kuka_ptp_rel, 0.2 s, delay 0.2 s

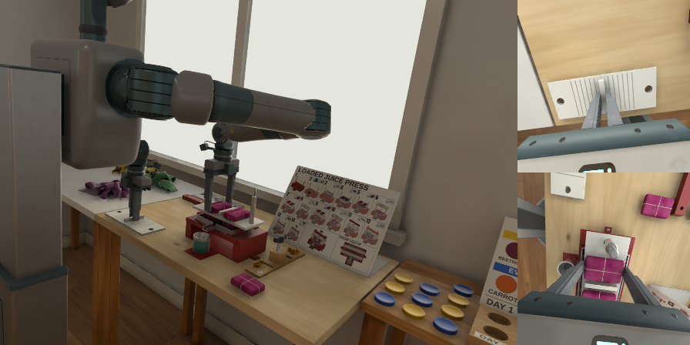R joints 87 29 -107 123 -103 76 5, 464 -96 132, 0 0 -100, 100 0 0, 93. L joints 64 47 -110 139 48 -80 99, 325 203 22, 0 0 -100, 0 -100 0, 11. Torso joints 856. Base. Camera -417 -927 542, 78 59 -22, 62 -77 11

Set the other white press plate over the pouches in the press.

R: PTP_REL {A1 0.82, A2 0.34, A3 0.10, A4 0.50, A5 0.86, A6 0.05, A7 -2.55}
L: PTP_REL {A1 1.37, A2 0.21, A3 0.85, A4 1.52, A5 1.87, A6 -1.09, A7 0.39}
L: GRIP(0.5)
SET_torso({t1 2.5})
